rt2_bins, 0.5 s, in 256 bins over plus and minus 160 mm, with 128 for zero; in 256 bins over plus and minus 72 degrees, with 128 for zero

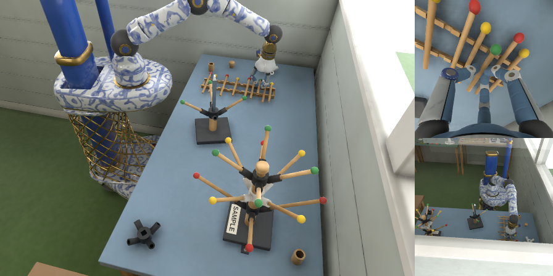R 646 63 44, -6 1 -100, 98 -18 -6, 4, tips 0 -15 146, 6 5 144, -5 5 145. Base. Camera 469 -1070 819, -4 70 -71, 100 7 1

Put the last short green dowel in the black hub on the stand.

0 106 69 194 135 109 92 251 128 128 128 128 128 128 128 128 128 128 128 128
